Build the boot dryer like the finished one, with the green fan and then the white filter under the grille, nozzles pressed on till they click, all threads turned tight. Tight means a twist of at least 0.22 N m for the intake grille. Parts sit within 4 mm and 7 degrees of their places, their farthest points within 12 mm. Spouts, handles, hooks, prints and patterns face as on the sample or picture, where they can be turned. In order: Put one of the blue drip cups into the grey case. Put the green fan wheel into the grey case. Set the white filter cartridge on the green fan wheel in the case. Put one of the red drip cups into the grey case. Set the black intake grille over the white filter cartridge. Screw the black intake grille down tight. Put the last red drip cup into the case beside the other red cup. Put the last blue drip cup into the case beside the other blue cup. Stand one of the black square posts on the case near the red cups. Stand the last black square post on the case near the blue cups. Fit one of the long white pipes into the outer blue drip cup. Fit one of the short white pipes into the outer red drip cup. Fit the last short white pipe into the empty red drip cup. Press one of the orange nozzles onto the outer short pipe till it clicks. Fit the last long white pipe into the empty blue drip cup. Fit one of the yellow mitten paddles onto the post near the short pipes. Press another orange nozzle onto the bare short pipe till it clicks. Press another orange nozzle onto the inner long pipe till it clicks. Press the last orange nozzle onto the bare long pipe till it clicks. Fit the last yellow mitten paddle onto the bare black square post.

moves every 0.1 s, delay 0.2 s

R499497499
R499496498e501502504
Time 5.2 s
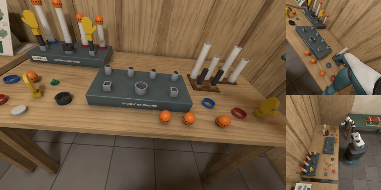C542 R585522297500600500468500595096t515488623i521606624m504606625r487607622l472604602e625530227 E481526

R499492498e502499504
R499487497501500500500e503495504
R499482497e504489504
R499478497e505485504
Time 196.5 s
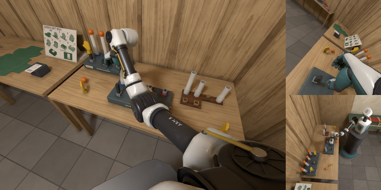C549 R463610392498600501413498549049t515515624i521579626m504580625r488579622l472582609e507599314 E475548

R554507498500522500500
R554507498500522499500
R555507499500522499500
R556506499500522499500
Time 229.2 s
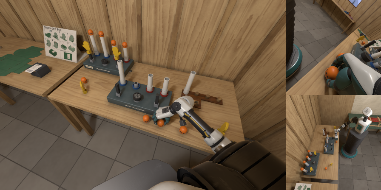C549 R528674343500600500400500509039t515518625i521573626m504572625r487570622l473572609e585621272 E475548

Rt500512498i500494499m500500499
Rt500509498i500495499
R499492500500501500500t501509499i500493499m501496499r500499500l500499500
R499480500500505500500t501508499
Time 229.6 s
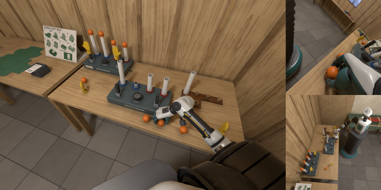C549 R528674343500600500400500509038t515520624i521574626m504573625r487567622l473570609e585621272 E475548

R500467501500510499500
R501458503500516499500t501509499
R501454506500519500500t501510499
R500453509500521500500
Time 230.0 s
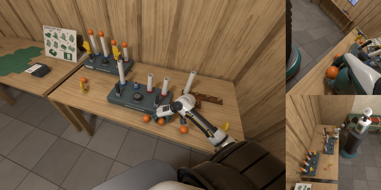C549 R528667344500600500401500517038t515519624i521573626m504572625r487566622l473569609e592615273 E475548

R501452513500521500500t501511498
R501451519500522500500i499493499
R503451526500521501500t501512497i499492498m500496499
R504452534500520501500t500512498
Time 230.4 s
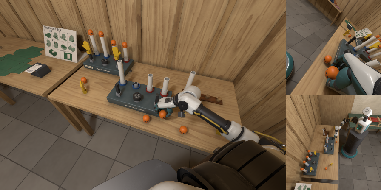C549 R529649348501600500409500542037t515520625i521573626m504572625r487566622l473569609e603600278 E475548

R506455541500518500500
R507459546500516500500
R508465550500514500500
R509471554500511500500
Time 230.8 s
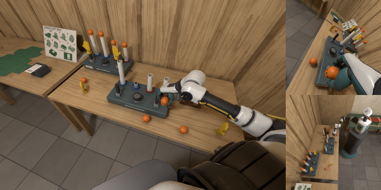C549 R531632361500600500423500564037t515520624i521573625m504572625r487566622l473569609e601595288 E475548

R509477555500508499500
R509481554500505499500
R508486549500504499500
R507490541
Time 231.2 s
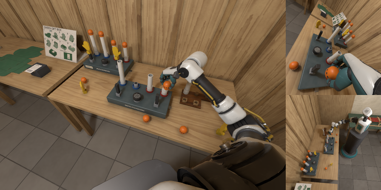C549 R535621381500600500433500574037t515520624i521573625m504572625r487566622l473569609e583605301 E475548

R505494529
R504496519501501500500
R502497510
R501498505
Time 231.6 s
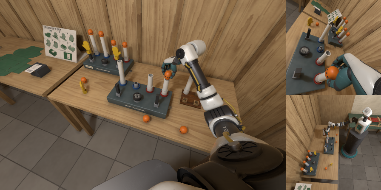C549 R538618395500600499435501576037t515520624i521573625m504572625r487566622l473569609e571604309 E475548

R500498501501500499500
hold
hold
hold
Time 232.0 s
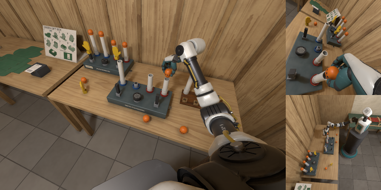C549 R538618398500600500435500576037t515520624i521573625m504572625r487566622l473569609e570604311 E475548

hold
hold
R500497498
R500497497
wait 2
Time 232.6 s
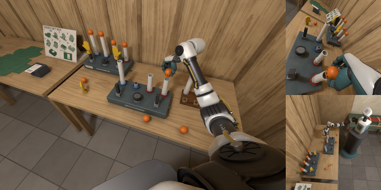C549 R539618398500600500435500576037t515520624i521573625m504572625r487566622l473569609e570604310 E475548

Rt502512498
hold
R499502499
R498510500
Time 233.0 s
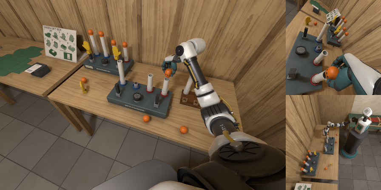C549 R539618397500600500435500576037t516520624i521573625m504572625r487566622l473569609e570604310 E475548

R498515500
R499513499
R499509498
R499507498
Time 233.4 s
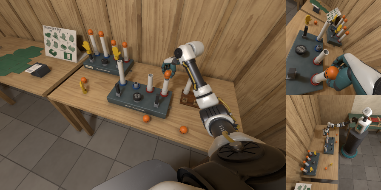C549 R538623398500600500435500576037t516520624i521573625m504572625r487566622l473569609e570606309 E475548

R499506499
hold
hold
hold
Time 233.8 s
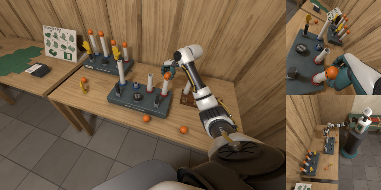C549 R538626398500600500435500576037t516520624i521573625m504572625r487566622l473569609e570607308 E475548

R500503498t500516497i500490498m500495499
R500507497t502530491i499483496m500492498
R500511497t504544482i499475492m500488496
R500515498m501487496
R500519499i499474492m501486496r500499500l500499500
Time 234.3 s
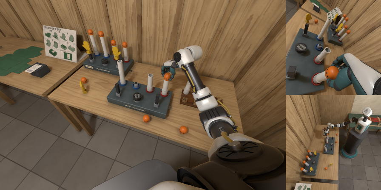C549 R538627398500600501435500576036t515521624i521573625m504572625r487566622l473569609e570607308 E475548

R500522499t505542482m501487496
Ri499474492
hold
R500514500
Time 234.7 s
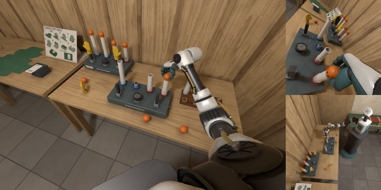C548 R539628399500600503435498576035t515522624i521573625m504572625r487566622l472568609e570608309 E475548

R499507500
R499503500
R499500500
R499499499
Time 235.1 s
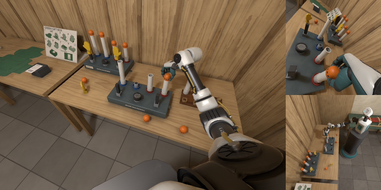C548 R539627399500600501435499576035t515522624i521573625m504572625r487565622l472568609e570608309 E475548

hold
hold
R499500498500499500500t503533489i499480495m501490497
Rt501512498i500493499m500496499
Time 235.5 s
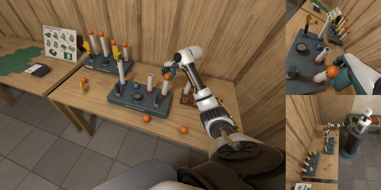C549 R539627398500600500435500576035t515522624i521573625m504572625r487565622l472568609e570607308 E475548

R499499499t500499500i500501500m500501500r500501500l500501500
R499497499499501500500t500497500i500503500m500503500r500504500l500504500
R499487499t500495500i500505500m500505500r500506500l500506500
R499474499t500489500i500510500m500511500r500513500l501512500
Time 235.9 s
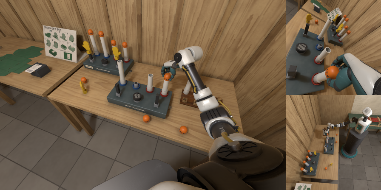C549 R539627398500600500435500576040t516520624i521575626m504574625r487567622l472569609e570607308 E475548

R501465499t500492500i500507500m500507500r500513500
R504466499501502500500t499496500i500502500m500503500l500508500
R515473503500504500500l499504500
R528481508500505500500t500501500
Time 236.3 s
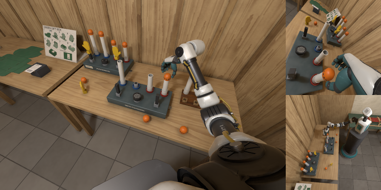C549 R539617398500600500436500577056t515511624i522583626m503582625r487581622l473581609e571604311 E475548

R542490512500506500500
R550498515501507500500l500501500
R554505516501508500500
R554509516501509500500
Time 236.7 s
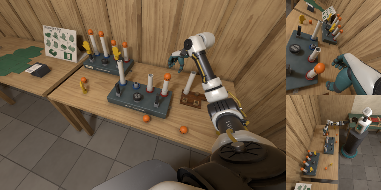C549 R553613402500600500442500581054t515512624i521582626m504582625r487582622l472583609e578597311 E475548

R552512515501509500500
R548514514501508500500
R543515512501507500500
R535514510501505500500
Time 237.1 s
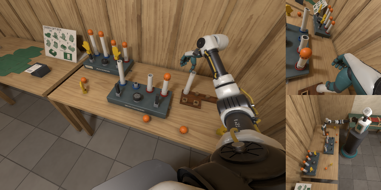C549 R573617409499600501451499587054t515512624i521582626m504582625r487582622l472584609e582592312 E475548

R525511507501504500500
R515508504501503499500
R507504501
R503501499
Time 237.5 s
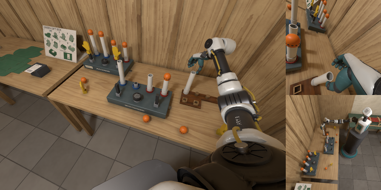C549 R584623412499600502456498590054t515512624i521582626m504582625r487582622l472584609e581590313 E475548

hold
hold
hold
R498510498t500502500r500498500l500498500
R497523498t500509500i499496500m501498500
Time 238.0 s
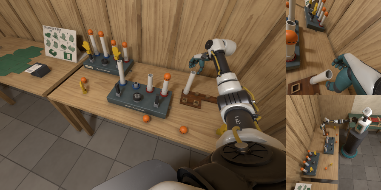C549 R585624413500600502457498590054t515512624i521582626m504582625r487582622l472584609e581590314 E475548

R497537498t500502500i499499499m501500500
R498540499t500511499i500494499m500497500
R499539498t500497500i501500500m500499500
R499533498i500501500
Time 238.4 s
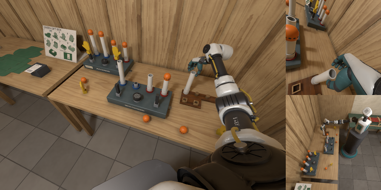C549 R584633413500600502457498590048t515517624i521579625m504581625r487580622l472582609e579593313 E475548

R499524498
R499517498
R499508498
hold
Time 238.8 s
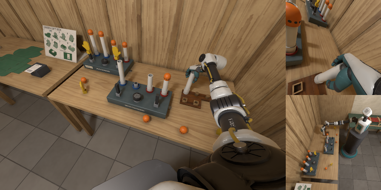C549 R584646413499600502457498590049t515515624i521579625m504580625r487580622l472582609e576595314 E475548

hold
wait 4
R499497497
hold
hold
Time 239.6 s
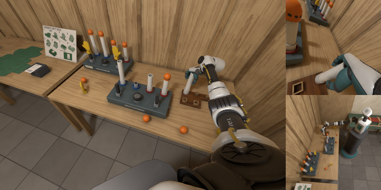C549 R584648413500600502457498590050t515514624i521580625m504580625r487580622l472582609e575596314 E475548

hold
Rt500505500i500496500m500495500r500495500l500495500
hold
Ri500496500m500495500r500494500l500495500
Rt500504500i500496500m500495500r500494500l500495500
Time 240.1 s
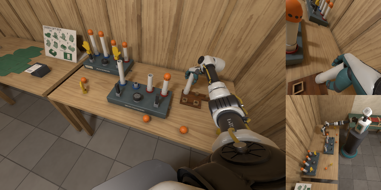C549 R584648413500600502457498590046t515516624i521578625m504577625r487578622l472579609e576596313 E475548

Ri500496500m500495500r500494500l500495500
Rt500503500i500496500m500495500r500494500l500495500
Rt500503500i500496500m500495500r500494500l501495500
Rt500503500i500497500m500495500r500494500l501495500
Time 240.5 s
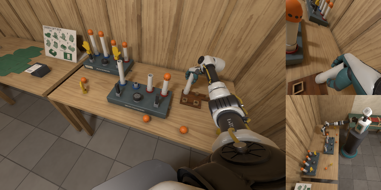C549 R584648413500600502457498590036t515521624i521573625m504571625r487570622l472573609e576596313 E475548

Rt499500500i500496500m500495500r500494500l500495500
Rt500499500m500501500r500494500l500495500
Ri500497501r500494500l500495500
Ri500497501r500494500l500495500
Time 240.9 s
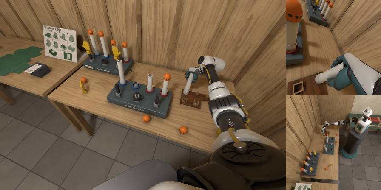C549 R584648413500600502457498590031t515521624i521568625m504567626r487563622l472567609e576596313 E475548

Ri500495500r500494500l500495500
Rt500504500i500497499m500499500r500504499l500501500
Rt500512498i500495498m500497499
Rt501515497i500495498m500496499
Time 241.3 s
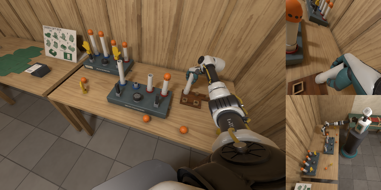C549 R584648413500600502457498590031t515520624i521565626m504569625r487555622l472561609e576596313 E475548

R499495498t501512497i500494498
R499483498t501514497i500490498m500495499r500499500l500499500
R499469498t501516496i499488497m500494498
R497458500t501517496
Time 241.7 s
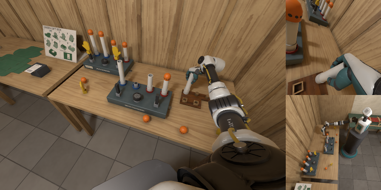C549 R584647413500600502457498590028t515524624i521566625m504568625r487562621l472564609e576596313 E475548

R491454502t502519496m500494498
R476456509t502521495i500487496m500493498
R461462516t502524493i500485495
R449471522t502524492i499484495m501492497
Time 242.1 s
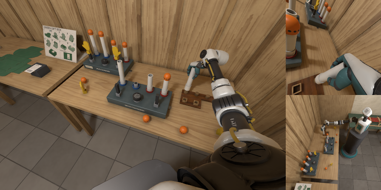C549 R582633414500600502457498590027t515524624i521566626m504567625r487560621l472563609e577593315 E475548

R444478524
R442484523
R441487520500500500500
R441489516
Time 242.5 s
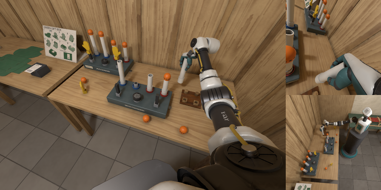C549 R564623422499600502457498590026t515525624i521566626m504567625r487560621l472563609e560589324 E475548

R439491511
R437493505
R436494498
R438496491
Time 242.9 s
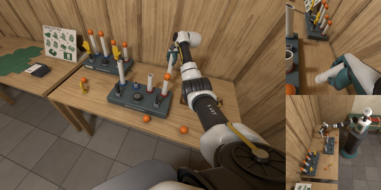C549 R542620429499600502457498590026t515525624i521566626m504567625r487560621l472563609e544586329 E475548

R439497485
R439499480
R440499478
R442501478
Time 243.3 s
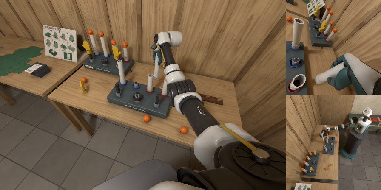C549 R518619426499600502457498590026t515525624i521566626m504567625r487560621l472563609e532592326 E475548

R444501479
R452501483
R461502487
R473501492
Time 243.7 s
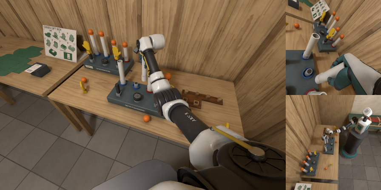C549 R497620418499600502457498590026t515525624i521566626m504567625r487560621l472563609e520597321 E475548

R482501495
R491500498
hold
R499498499
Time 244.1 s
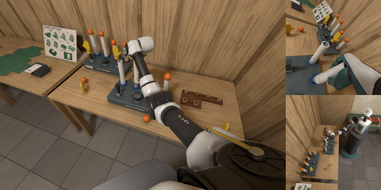C549 R487621416499600502457498590026t515525624i521566626m504567625r487560621l472563609e515597319 E475548

hold
hold
R499502499
R500506500
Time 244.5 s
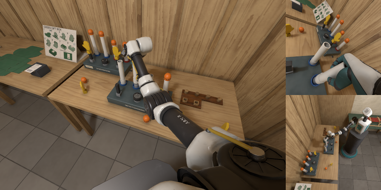C549 R487622416499600502457498590026t515525624i521566626m504567625r487560621l472563609e514597319 E475548

R500509499
R500507499
R500506498
R500505498
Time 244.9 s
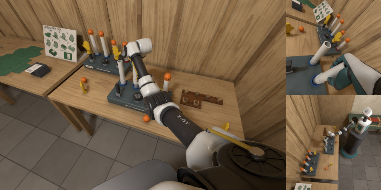C549 R487624416499600502457498590026t515525624i521566626m504567625r487560621l472563609e515597319 E475548

R500503498
hold
hold
R499507498
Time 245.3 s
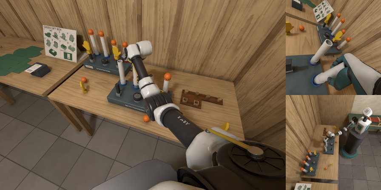C549 R487626416499600502457498590026t515525624i521566626m504567625r487560621l472563609e515598319 E475548

R499513498
R499519496
R500522496
R500526496
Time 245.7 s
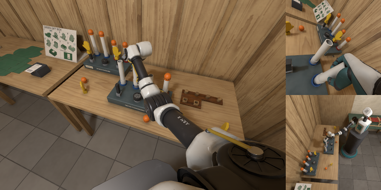C549 R486628417499600503457497590026t515525624i521566626m504567625r487560621l472563609e515599319 E475548

R500526497
R500521497
hold
hold
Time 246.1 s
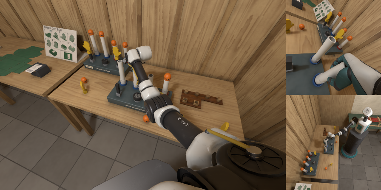C549 R486634417499600503457497590026t515525624i521566626m504567625r487560621l472563609e515600318 E475548

hold
R500504497t500512498i500492498m500495499
R500501497t500499500i500499500m500499500
R500499497t500498500i500502500m500502500r500502500l500502500
R500496497t500496500i500504500m500504500r500505500l500505500
